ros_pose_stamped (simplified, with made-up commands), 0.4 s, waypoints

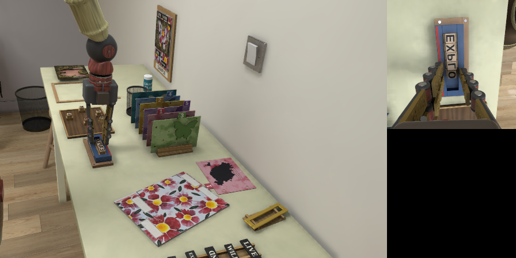R 464 156 50, -5 0 -100, -100 -1 5, 28. Camera 297 -795 596, 41 79 -46, 91 -40 11
pose: {position: {x: 0.4639, y: 0.1563, z: 0.0495}, orientation: {x: 0.710, y: -0.704, z: -0.018, w: 0.015}}
gripper: {position: 0.0283}

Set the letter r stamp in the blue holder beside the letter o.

pose: {position: {x: 0.4727, y: 0.1912, z: 0.0871}, orientation: {x: 0.660, y: -0.751, z: 0.004, w: -0.004}}
gripper: {position: 0.0243}
